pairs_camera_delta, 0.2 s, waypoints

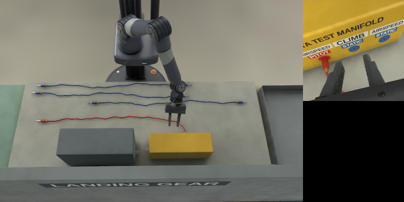R 125 131 1542, -8 95 31, -100 -7 -3, 36. Base. Camera 1547, 1 -43 -90

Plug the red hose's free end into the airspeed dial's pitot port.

position x=-55 y=-7 z=+0 rotation rx=+1.6 ry=+1.1 rz=+5.4 | base forward=+0 left=+0 turn_left=+0.0
